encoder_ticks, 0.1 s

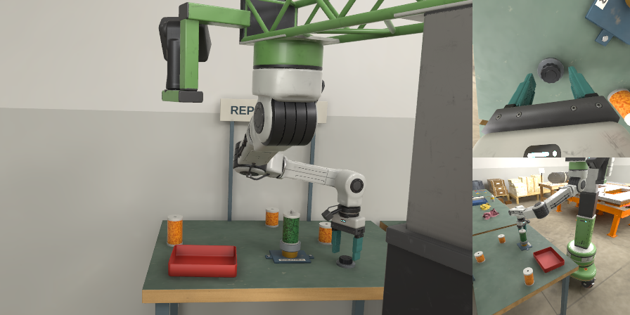R joints 14 70 101 84 -70 -78 -23, 557 -427 892, 0 0 -100, 98 17 0, 67. Torso joints 531. Base. Camera -386 524 1376, 86 -49 -15, -49 -87 3
2212,2840,3193,3009,1251,1161,1788,67,531,0,0,2048

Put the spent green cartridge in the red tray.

2178,2911,3207,3083,1226,1166,2001,78,532,0,0,2048
